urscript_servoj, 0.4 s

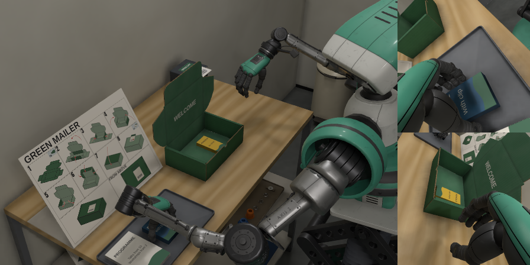R joints 43 47 -18 96 89 -85 -46, 516 -229 946, 5 13 -99, 33 93 14, 36, tips 15 21 124, 21 72 125, 4 72 125, -12 72 122, -28 75 109. L joints 39 56 -25 74 97 -91 -87, 477 374 818, -1 -1 -100, -3 100 -1, 74, tips 15 -2 124, 21 -91 126, 4 -91 125, -12 -92 122, -27 -90 109. Torso joints 234. Base. Camera -186 1189 1954, 44 -67 -60, -84 -54 -1
servoj([0.7517, 0.8267, -0.3090, 1.6828, 1.5619, -1.4771, -0.7955]) # right
rq_move(160) # right
set_thumb([0.015, 0.021, 0.124]) # right
set_index([0.021, 0.072, 0.125]) # right
set_middle([0.004, 0.072, 0.125]) # right
set_ring([-0.012, 0.072, 0.122]) # right
set_little([-0.028, 0.075, 0.109]) # right
servoj([0.6792, 0.9733, -0.4313, 1.2937, 1.6927, -1.5887, -1.5203]) # left
rq_move(57) # left
set_thumb([0.015, -0.002, 0.124]) # left
set_index([0.021, -0.091, 0.126]) # left
set_middle([0.004, -0.091, 0.125]) # left
set_ring([-0.012, -0.092, 0.122]) # left
set_little([-0.027, -0.090, 0.109]) # left
set_torso([0.234])
set_base([0.000, 0.000, 0.0000])

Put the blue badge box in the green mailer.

servoj([0.6805, 0.9724, -0.4326, 1.2930, 1.6908, -1.5888, -1.5200]) # left
rq_move(103) # left
set_thumb([0.015, -0.008, 0.124]) # left
set_index([0.021, -0.086, 0.126]) # left
set_middle([0.004, -0.085, 0.125]) # left
set_ring([-0.012, -0.082, 0.122]) # left
set_little([-0.027, -0.083, 0.110]) # left
set_base([0.000, 0.000, 0.0002])
